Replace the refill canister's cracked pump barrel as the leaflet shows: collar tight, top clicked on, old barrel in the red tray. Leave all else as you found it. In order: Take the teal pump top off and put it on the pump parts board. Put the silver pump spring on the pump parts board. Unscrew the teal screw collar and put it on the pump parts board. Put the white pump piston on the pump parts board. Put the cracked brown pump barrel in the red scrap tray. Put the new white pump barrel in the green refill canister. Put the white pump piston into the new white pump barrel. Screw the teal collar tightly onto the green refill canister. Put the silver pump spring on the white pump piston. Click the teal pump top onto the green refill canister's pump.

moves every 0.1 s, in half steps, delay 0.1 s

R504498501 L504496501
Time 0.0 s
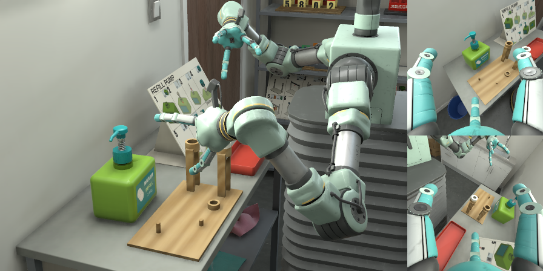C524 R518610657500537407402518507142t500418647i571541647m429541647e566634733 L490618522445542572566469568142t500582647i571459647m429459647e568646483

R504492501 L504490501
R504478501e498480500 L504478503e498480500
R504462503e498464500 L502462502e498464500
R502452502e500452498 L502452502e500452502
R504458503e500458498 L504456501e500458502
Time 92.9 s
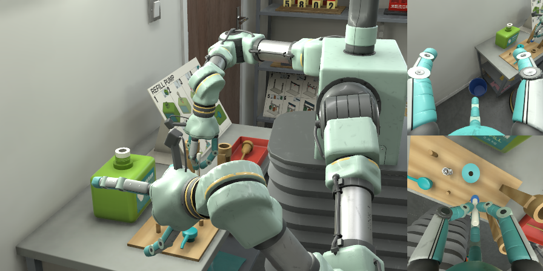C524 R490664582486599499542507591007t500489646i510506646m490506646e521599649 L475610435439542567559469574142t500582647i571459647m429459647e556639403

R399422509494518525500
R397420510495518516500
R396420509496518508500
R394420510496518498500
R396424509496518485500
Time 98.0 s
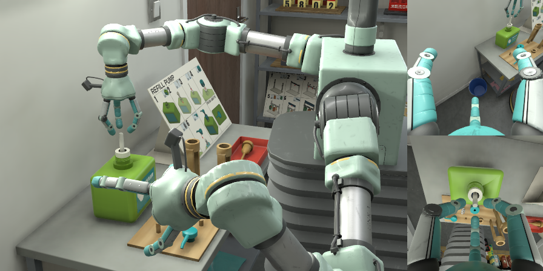C524 R440638585499600500567500574046t500468647i526515647m474515647e504581617 L475610435438542567559469574142t500582647i571459647m429459647e556639403

R589508485500448507500
R595546483502440509500
R591574481502434509500
R579596482502432506500
R574604484504432502500
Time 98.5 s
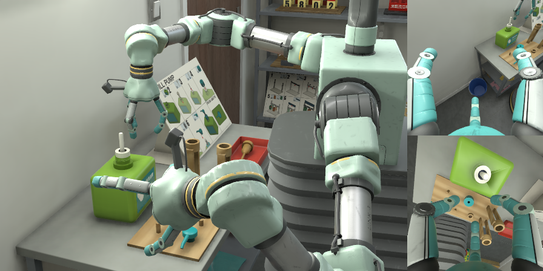C524 R456641582494600500536502593066t500459647i536520647m465521647e510582632 L475610435439542567559469574142t500582647i571459647m429459647e556639403

R569608485503432498500
R568608486504432495500
R563610487503432490500
R557610489503434488500
R544604492503444490500
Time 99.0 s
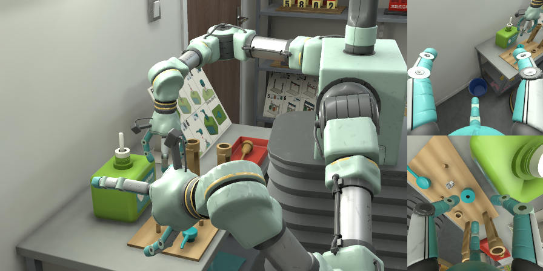C524 R471664578495600500486500599066t500459647i536520647m464521646e512594637 L475610435439542567559469574142t500582647i571459647m429459647e556639403

R529594495501456494500
R514576499499472498500
R507558500
R503534500
R503514500500500500500
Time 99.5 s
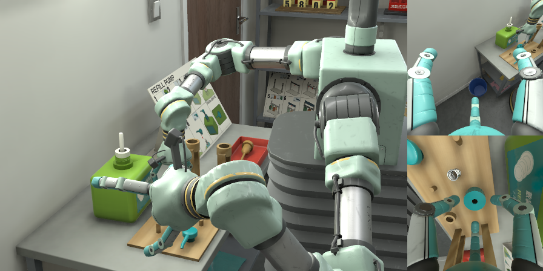C524 R476684577500600500457500590066t500459647i536520647m464521646e512604635 L475610435439542567559469574142t500582647i571459647m429459647e556639403

R501502502
hold
hold
R501516502e500522493
R503534500
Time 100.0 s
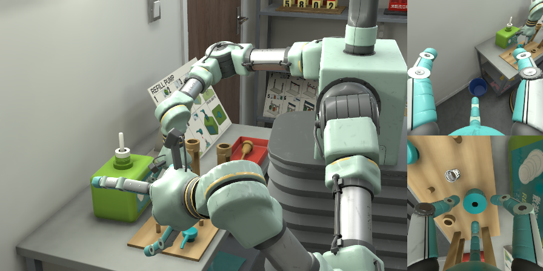C524 R476686577500600500456500590066t500459647i536520647m464521646e512606634 L475610435438542567559469574142t500582647i571459647m429459647e556639403

R504544502
R504540502
R502524503
hold
hold
